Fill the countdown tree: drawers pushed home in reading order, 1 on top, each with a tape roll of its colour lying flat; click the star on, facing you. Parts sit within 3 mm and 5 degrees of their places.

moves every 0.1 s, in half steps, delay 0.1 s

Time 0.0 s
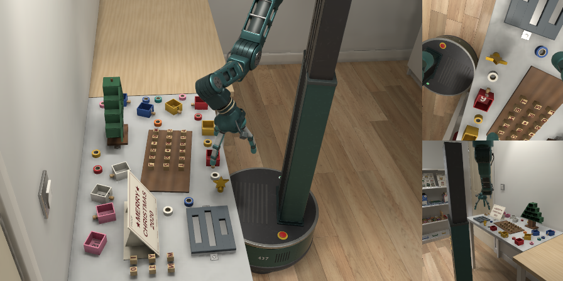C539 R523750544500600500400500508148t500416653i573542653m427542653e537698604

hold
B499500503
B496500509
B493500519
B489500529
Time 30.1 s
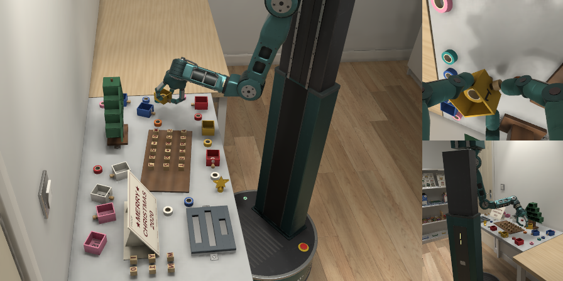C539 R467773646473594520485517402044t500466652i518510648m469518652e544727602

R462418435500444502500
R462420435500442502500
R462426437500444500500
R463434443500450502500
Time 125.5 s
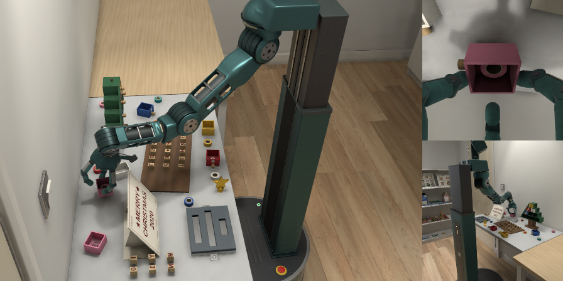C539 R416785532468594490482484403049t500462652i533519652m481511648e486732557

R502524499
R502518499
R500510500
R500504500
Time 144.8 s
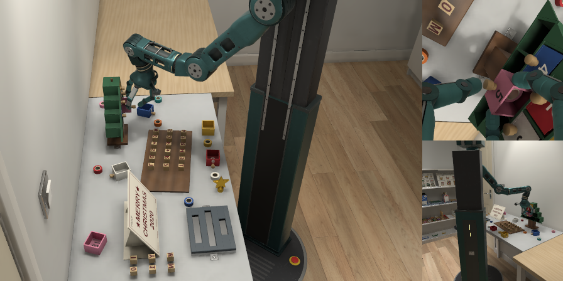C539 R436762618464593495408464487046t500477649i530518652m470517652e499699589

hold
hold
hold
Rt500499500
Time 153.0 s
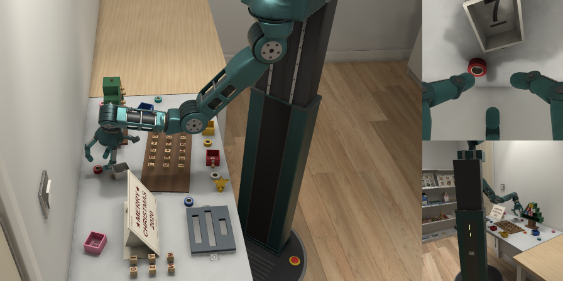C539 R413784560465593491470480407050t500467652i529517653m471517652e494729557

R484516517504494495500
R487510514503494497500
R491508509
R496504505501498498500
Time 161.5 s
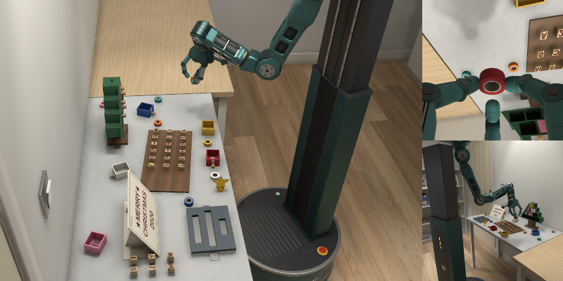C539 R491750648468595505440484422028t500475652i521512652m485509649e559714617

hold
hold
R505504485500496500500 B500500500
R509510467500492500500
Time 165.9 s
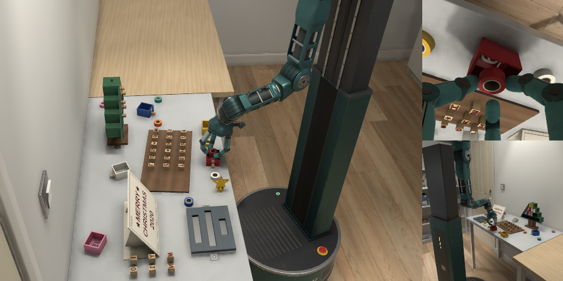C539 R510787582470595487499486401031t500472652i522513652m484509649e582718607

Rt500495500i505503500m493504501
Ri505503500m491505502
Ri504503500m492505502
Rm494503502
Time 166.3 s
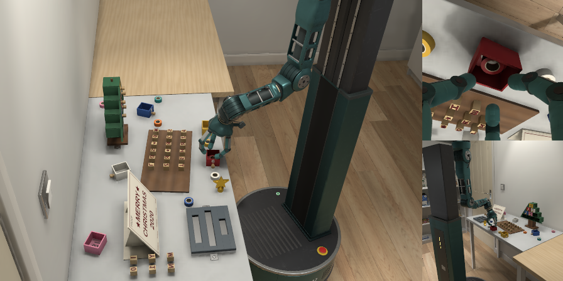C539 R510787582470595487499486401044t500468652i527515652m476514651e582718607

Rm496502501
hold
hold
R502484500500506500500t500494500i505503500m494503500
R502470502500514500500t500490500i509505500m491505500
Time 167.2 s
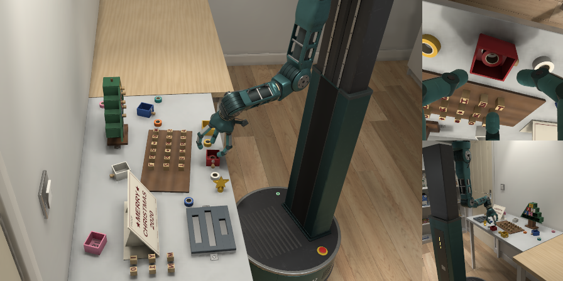C539 R511782582468594491482484403068t500458652i536521652m463521652e581718607

R496508502498534500500
R490520503498530500500
R488530501498520500500
R486536499500510500500t500502500i498499500m502499500
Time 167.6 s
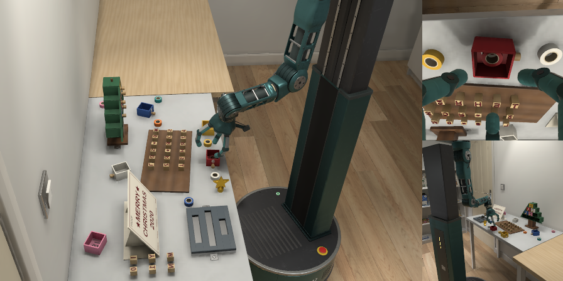C539 R511783583466594497461483409069t500457652i537521652m463521652e577718604

R488536499t500503500i497498500m503498500
R490528499t500507499i492495499m508495499
R496516500t500501500i499499500m501499500
Rt500504499i496497499m504498499
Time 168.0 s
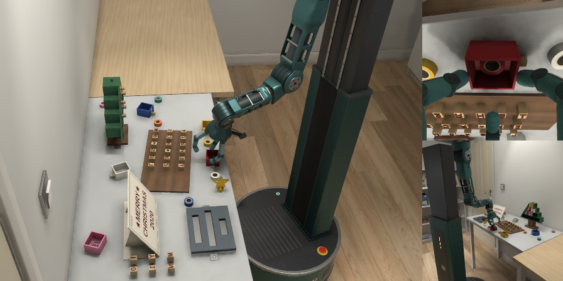C539 R508791583466594500455483412063t500460652i535520652m466519652e573717602

Rt500504499i495497499m503498499
Rt500505499i494496499m504498499
Rt500508498i489494497m507496498
Rt500510498i487493497m508495498
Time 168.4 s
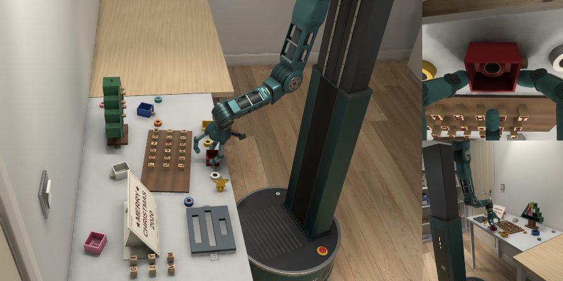C539 R507791583466594499455483412059t500461652i534520652m470517651e573717602

Rt500512498i485492497m508495498
Rt500512498
Ri486492496
Rt500512497
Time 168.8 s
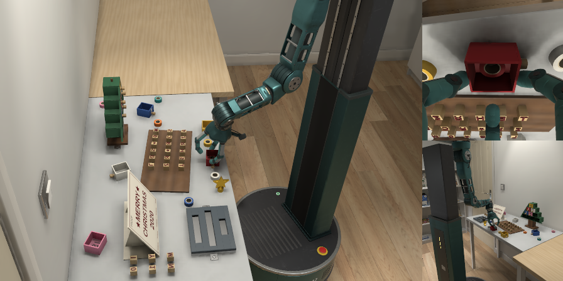C539 R508791583466594499455483412051t500462652i533519652m479512649e573717602

R498498500
R498486500
R498470500500498500500
R494456497500488500500
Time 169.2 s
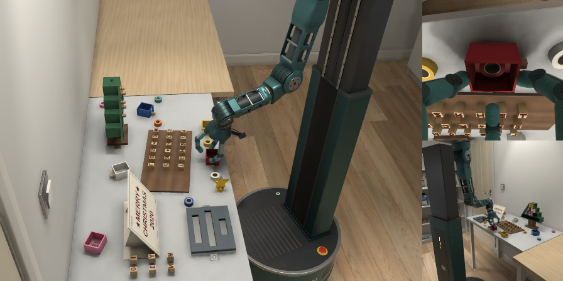C539 R507789583466594499455483412050t500462652i533519652m480512649e573717602

R487454491500476500500
R480464486500462500500
R474478483500452500500
R474490483500446500500
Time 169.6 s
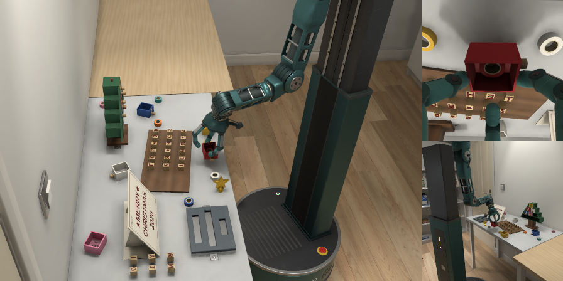C539 R504781581467594492475483405050t500462652i533519652m480512649e575718603

R476496482500444500500
R480500486500442502500
R485502487500442502500
R495506492500444500500
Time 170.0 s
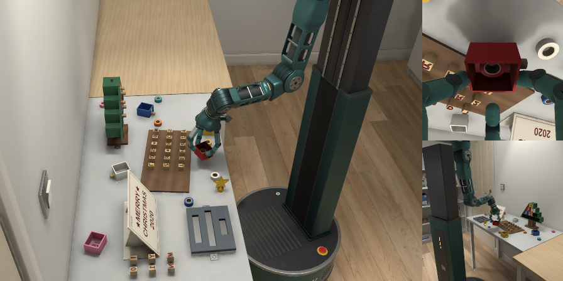C539 R499780577474594479517483403050t500462652i533519652m480512649e575718604

R506508497500446498500
R517510504500448498500
R523510510500454500500
R525508510498466502500
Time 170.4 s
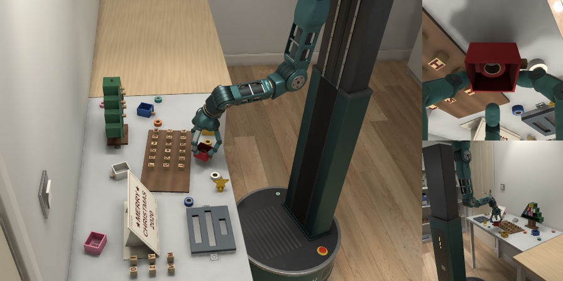C539 R501782576485594471553483417050t500462652i533519652m480512649e578718606

R525508510498474502500
R521506508498480502500
R517504506500486502500
R508502503
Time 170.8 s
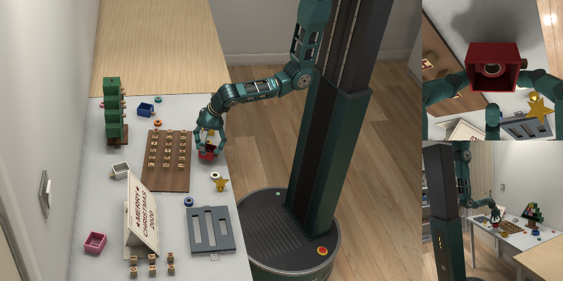C539 R506784578490594467568483429050t500462652i533519652m480512649e584719609

R502502502500498500500
hold
R500500500
R500502500
R500514500
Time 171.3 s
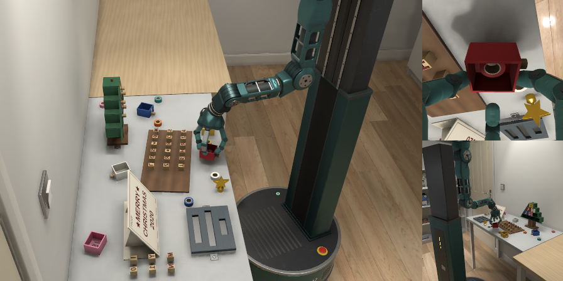C539 R507784579490594467569483430050t500462652i533519652m480512649e586719610

R500526502502498498500
R500526502
R500522500
R500516500
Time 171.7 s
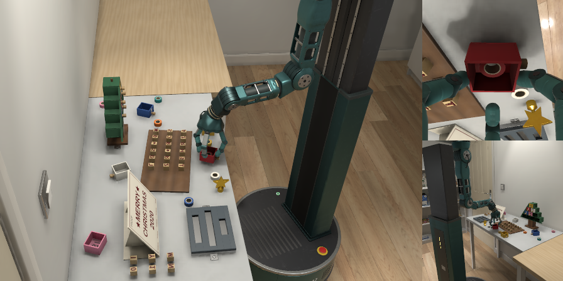C539 R507788579491594468570483430050t500462652i533519652m480512649e585719609

R500510500
R500504500
R500502500t500509498i489494497
R500502498t500503499i496498499
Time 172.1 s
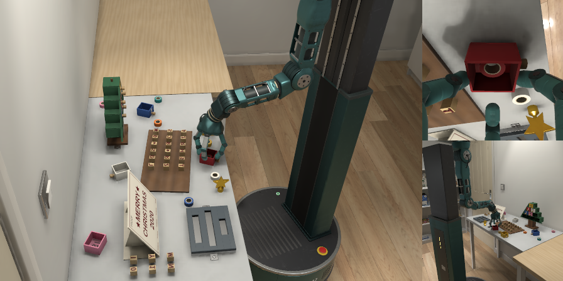C539 R507791579491594468570483430050t500462652i533519652m480512649e584719609

Rt500499500i501500500
R500500500t500499500m499501500
Rt500499500i501501500m498501500
Rt500498500i501501500m497502500
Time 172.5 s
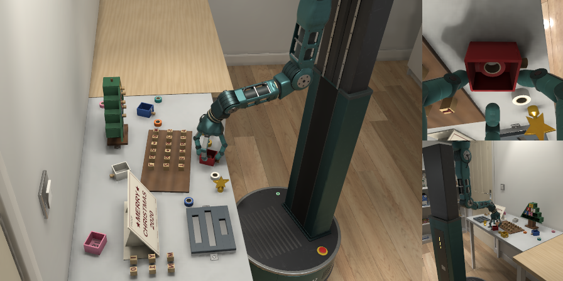C539 R507791579491594468570483430053t500460652i535520652m480512649e584719609

Rt500495500i504503500m492505501
Rt500493500i506503500m486508503
Rt500496500i504502500m486508503
Rt500499500i501500500m490506502
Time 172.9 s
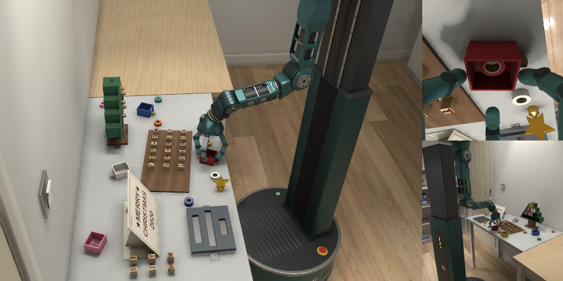C539 R507791579491594468570483430065t500455652i539522652m472516650e584719609

Rt500502500
Rm497502501
Rt500501500
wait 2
R501484506t500501500i499499500m502499500
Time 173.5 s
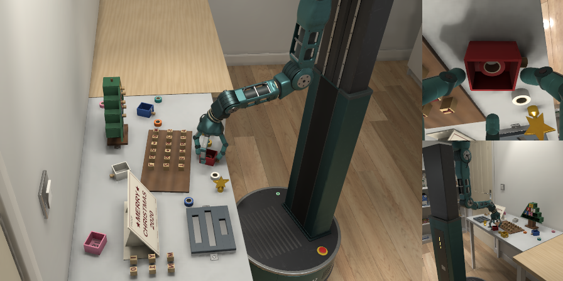C539 R507791579491594468570483430075t500455652i540523652m461523653e584719609

R503470510502502500500t500505499i494497499m506496499
R509464509508510497500t500502500i498499500m502499500
R517466504514520495500t500503500i497498500m504498500
R528478499520534498500t500499500i501500500m498501500
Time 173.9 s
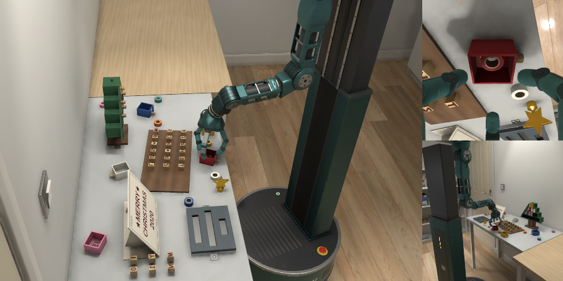C539 R508786580491595471567484428067t500458652i536521652m464521652e586719610

R540490494527546505500
R545502491527550513500t500499500m498501500
R544512494526548519500
R532526497522538520500
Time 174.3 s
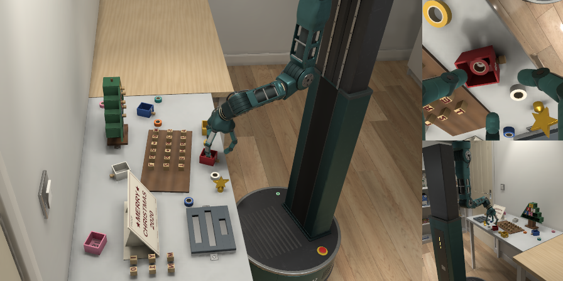C539 R515783580481598492542500409069t500457652i537521652m463521652e586719609

R520536498516528518500
R506540501509516511500
R494536505504506504500t500502500i498499500m502499500
R490530503500502500500t500504500i496498500m504498500
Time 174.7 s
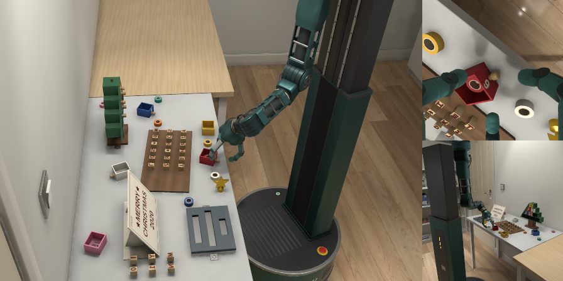C539 R520790581468594510520517404069t500457652i537521652m463521652e583718606

R492524503t500507500i494497500m506496500
R496514500t500507500i494497500m502499500
Rt500503500m505497499
Rt500506498i492495498m510494497
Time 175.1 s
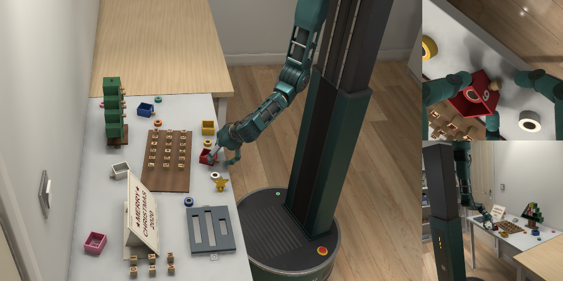C539 R518795581468594510519517403058t500463652i532518652m467519652e581718604

Rt500510497i488493496m515491495
hold
Rt500512497i492496498m514492496
hold
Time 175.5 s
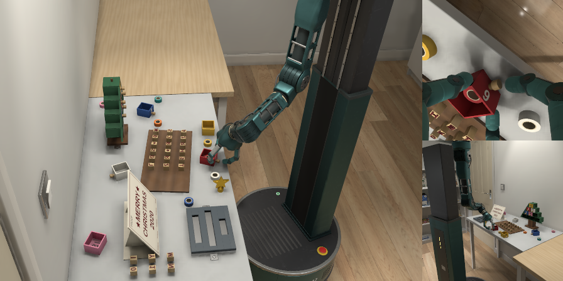C539 R518795581468594510519517403048t500464652i522513649m470517652e581718604

Ri498499500
hold
hold
R500486500
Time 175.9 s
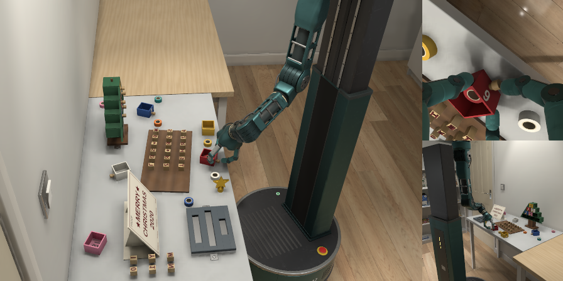C539 R518795581468594510519517403044t500465652i517510648m470517652e581718604

R498472500
R482458506502506498500
R463450514502510498500
R441446528500508500500
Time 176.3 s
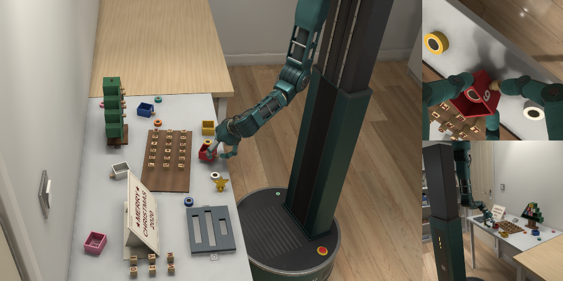C539 R516788582469594511517517403044t500465652i517510648m470518652e581718604

R426448546
R417452559500496502500
R414458565500488502500
R413466571500484502500
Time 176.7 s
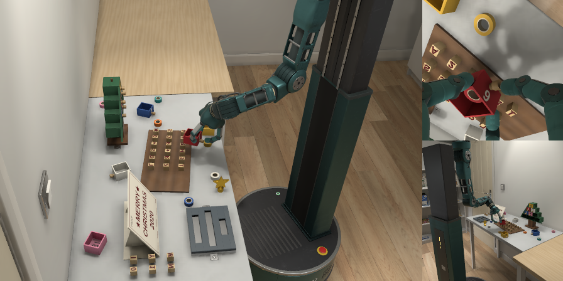C539 R502778590469595511516516403044t500465652i517510648m470518652e577718604

R413470573500480502500
R413474575500478502500
R413476575502476502500
R413478575502474502500
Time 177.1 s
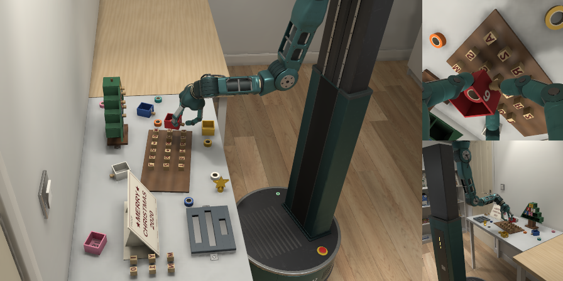C539 R481771608468595505531516406043t500465652i517510648m470518652e570717605

R413478575500474502500
R413478575500474502500
R413478573500474502500
R418482565500474504500
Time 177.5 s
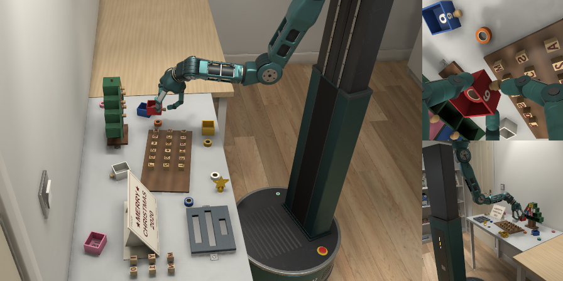C539 R462766624467595499549516414043t500465652i517510648m470518652e558714609

R427484554501478508500
R443488536499484512500
R457490516497490514500
R468494503
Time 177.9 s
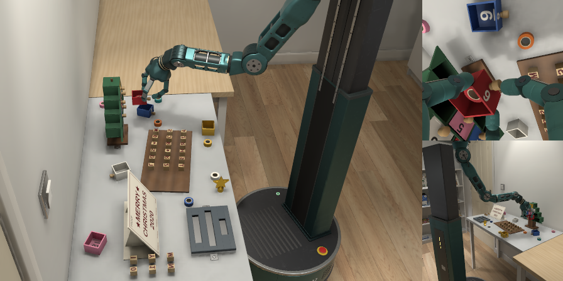C539 R449763634464593495559518421043t500465652i517510648m470518652e546708615

R474496497
R483498494500500502500
hold
hold
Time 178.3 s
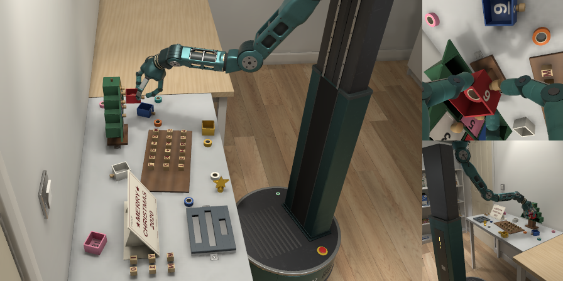C539 R443762634460591493560520422043t500465652i517510648m470518652e542706616

hold
hold
hold
R494506505497492510500
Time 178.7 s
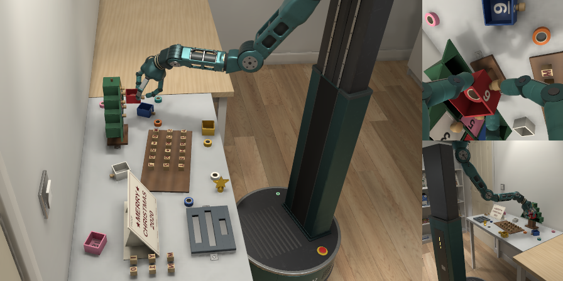C539 R443762634460591493560520422043t500465652i517510648m470518652e542706616

R489512507496484521500
R491510507495488515500
R490500503499496506500
R492500503
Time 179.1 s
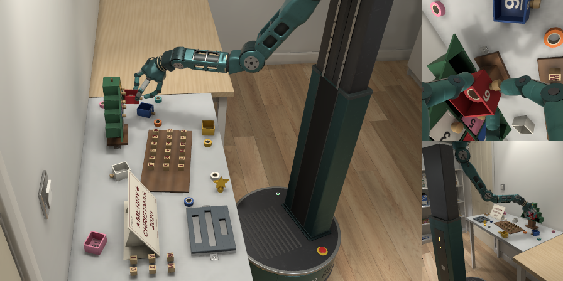C539 R441764635452587487563524426043t500465652i517510648m470518652e544707617

R494506501
R490500497501506492500
R487492491503512486500
R481486488504514483500
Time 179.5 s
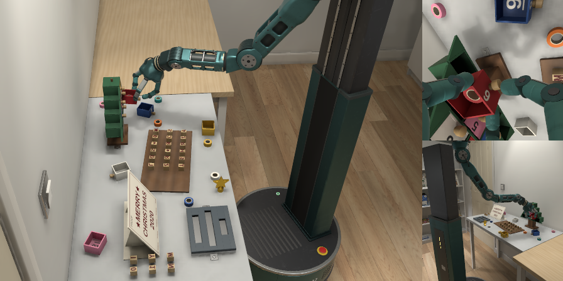C539 R439764635455589490562523425043t500465652i517510648m470518652e541706618

R479488488504512481500
R477490490503508486500
R479494492501506492500
R488496497
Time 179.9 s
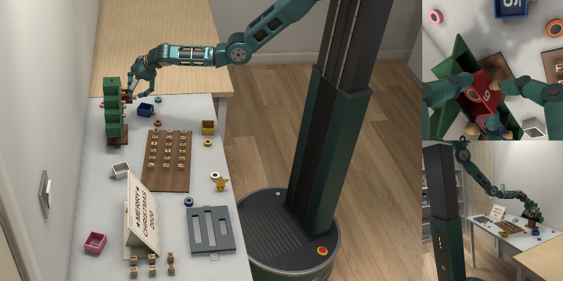C539 R435762633464593495558518421043t500465652i517510648m470518652e531699615

hold
hold
hold
hold
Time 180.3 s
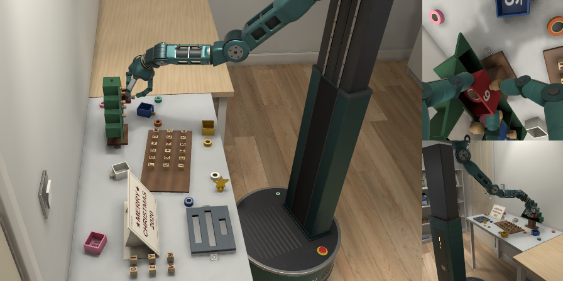C539 R434762633465593495557518420043t500465652i517510648m470518652e529696615

Rt500506499m507496498
Rt500499500m501500500
Ri501501500m499500500
Rt500499500i502501500m499501500
Rt500499500i503502501m498501500
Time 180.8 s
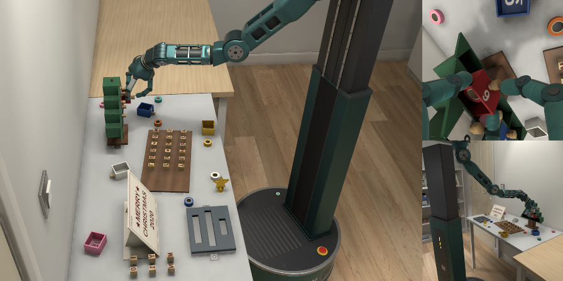C539 R434762633465593495557518420046t500463652i517510648m468518652e529696615

Rt500498500m498501500
Rt500492500i512507502m494504500
Rt500494500i515508503m495503500
Rt500497500i513508503m498501500
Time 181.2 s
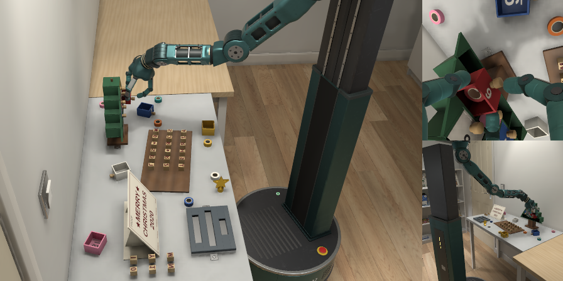C539 R434762633465593495557518420055t500460652i522513649m465520652e529696615

Rt500501500i508505502
R508502499500498500500t500501500
R520506502500498502500
R534516501503494508500i501501500
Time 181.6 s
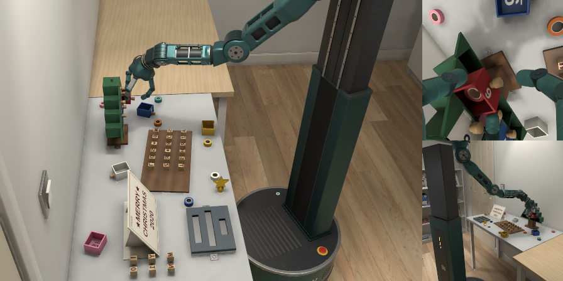C539 R434762632465593495558518420068t500457652i536521653m463521652e529697615

R548528493503488514500
R551534483504486518500
R542530476506484519500
R525522471506486518500
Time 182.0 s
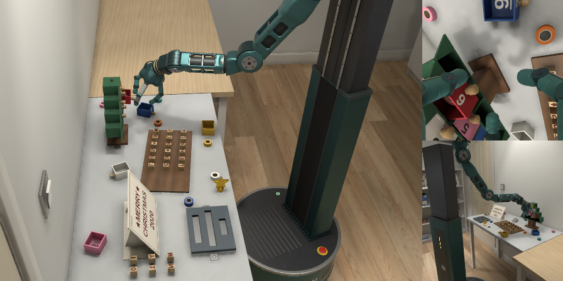C539 R443767631457590494562525425069t500457652i537521653m463521652e543707614

R509514473503490514500
R490504481501494508500
R477494490
R467488495
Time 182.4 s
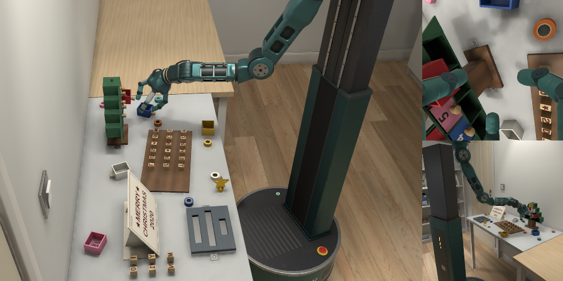C539 R446770626449586493564533431069t500457652i537521653m463521652e550711613

R467494495
R471498495
R479500496
R488500499
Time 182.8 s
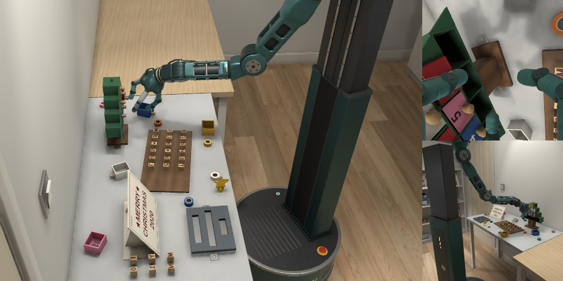C539 R439768625449585493564533431069t500457652i537521653m463521652e543707613

R492498499
hold
hold
R498500500
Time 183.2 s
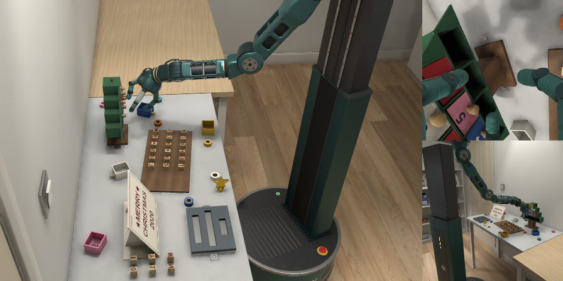C539 R437768624449586493564533431068t500458652i537521653m463521652e541706613

Rt500498500
hold
R504500500
R516500502
R534502499496506498500t500504501i496497500m504498500
R551508489486520497500t500509500
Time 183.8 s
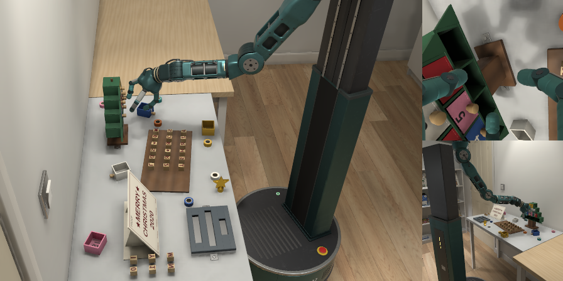C539 R437768624448585493564533431069t500457652i537521653m463521652e543707613

R561512472472540497500t500505500i496497500m504498500
R568516455461558494500t500505500i495497500m504498500
R569518443457568494500m504498500
R568522439457574494500t500502499i497498499
